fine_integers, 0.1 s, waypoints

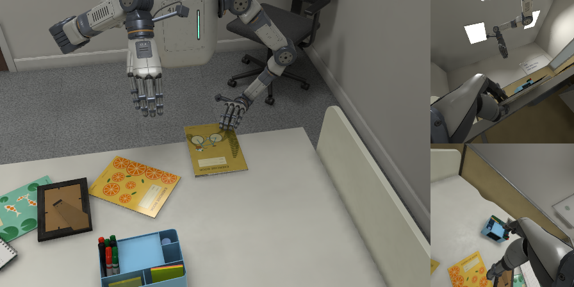R 515 -127 1142, 0 0 -100, 100 0 0, 96, tips 15 -12 123, 21 106 124, 4 106 125, -13 107 122, -28 104 102. L 232 112 758, 81 -48 -34, -29 17 -94, 8, tips 15 -33 124, 21 -56 126, 4 -56 126, -13 -53 122, -28 -54 109. Camera 1342 -150 1760, -71 15 -69, 19 98 1
51527,-12747,114235,-22208,-22215,1,9600,1492,-1201,12307,2112,10563,12425,393,10632,12533,-1256,10666,12163,-2816,10434,10224,23159,11182,75814,-10827,19052,-13422,828,1497,-3266,12417,2143,-5625,12570,418,-5564,12581,-1274,-5347,12234,-2817,-5415,10922

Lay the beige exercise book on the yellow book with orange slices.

51531,-12756,114227,-22208,-22214,3,9600,1492,-1200,12307,2112,10562,12425,393,10631,12533,-1256,10666,12164,-2816,10434,10224,23142,11197,75815,-10878,19073,-13363,0,1797,-5867,11417,2043,-4025,11970,418,-5064,12181,-1174,-4947,12034,-2792,-5158,10912
